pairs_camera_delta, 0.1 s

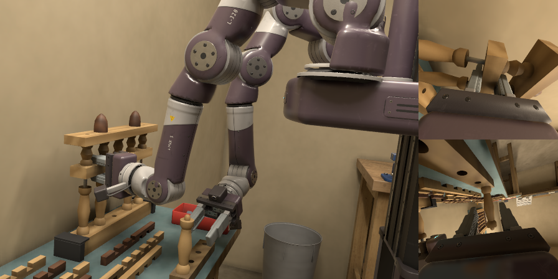R -22 202 751, -48 49 -73, 87 15 -48, 49. L -279 63 830, -85 -15 50, 8 -98 -16, 28. Base. Camera 382, 9 -99 -13

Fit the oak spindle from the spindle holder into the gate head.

R: position x=-3 y=+2 z=-5 | L: position x=+0 y=-1 z=+0 rotation rx=+1.0 ry=+0.1 rz=-0.2 grip=-28 | base forward=+0 left=+0 turn_left=+0.0
